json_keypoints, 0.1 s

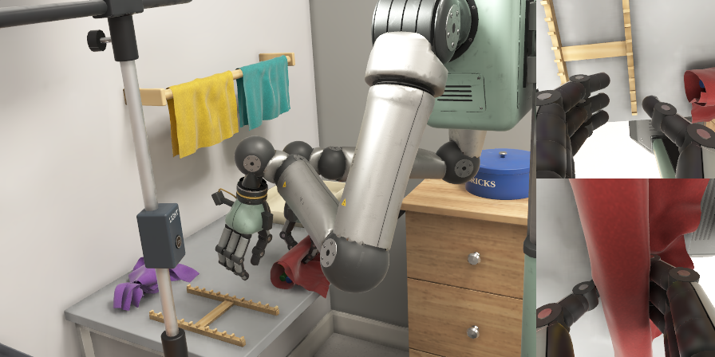R 432 15 791, -2 1 -100, -100 -5 2, 16, tips 0 -28 144, 23 6 146, 0 6 146, -23 6 145. L 434 244 871, 21 0 -98, -15 -99 -4, 34, tips 0 27 145, 23 -25 146, 0 -25 147, -23 -25 147. Base. Camera -245 1092 1393, 55 -78 -31, -83 -55 -9
{"right": {"points": [433.8, 13.0, 911.1, 449.4, 15.4, 790.8, 413.6, 13.7, 791.4], "thumb": [0.0, -27.5, 143.5], "index": [23.0, 6.0, 145.7], "middle": [0.0, 6.0, 145.9], "ring": [-23.0, 6.4, 145.5]}, "left": {"points": [408.1, 243.5, 988.0, 429.5, 217.4, 869.8, 437.7, 270.5, 871.8], "thumb": [0.0, 26.7, 144.8], "index": [23.0, -24.6, 146.3], "middle": [0.0, -24.8, 146.5], "ring": [-23.0, -25.1, 146.8]}, "base": [0.0, 0.0, 0.000]}

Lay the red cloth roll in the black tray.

{"right": {"points": [434.2, 12.8, 915.3, 442.5, 14.9, 795.1, 421.6, 13.9, 795.5], "thumb": [0.0, -15.5, 140.5], "index": [23.0, 0.2, 143.2], "middle": [0.0, -0.5, 143.2], "ring": [-23.0, 0.4, 142.9]}, "left": {"points": [407.8, 243.5, 988.2, 429.2, 217.3, 869.9, 437.5, 270.6, 871.9], "thumb": [0.0, 26.9, 144.7], "index": [23.0, -25.2, 146.2], "middle": [0.0, -24.7, 146.6], "ring": [-23.0, -24.9, 146.5]}, "base": [-0.1, 0.0, 0.000]}
